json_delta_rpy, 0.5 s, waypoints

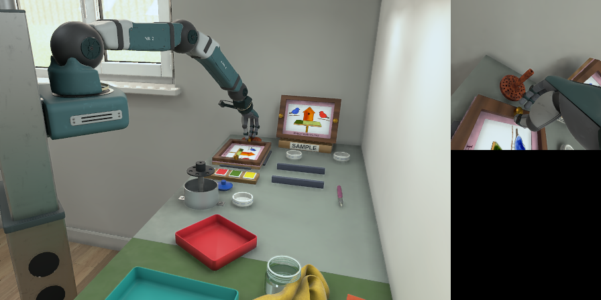R 764 245 55, 0 0 -100, 95 31 0, 22, tips 16 29 124, 24 65 126, 7 65 126. Base. Camera -137 -908 507, 53 78 -34, 83 -56 0

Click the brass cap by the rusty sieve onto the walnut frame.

{"arm": {"position": {"x": 0.1, "y": 0.1, "z": -8.6}, "rotation": {"roll": 0.1, "pitch": -0.1, "yaw": 0.0}, "thumb": {"thumb_x": -0.1, "thumb_y": -0.3, "thumb_z": 0.0}, "index": {"index_x": 0.0, "index_y": 0.1, "index_z": 0.0}, "middle": {"middle_x": -0.1, "middle_y": -0.3, "middle_z": 0.3}}}
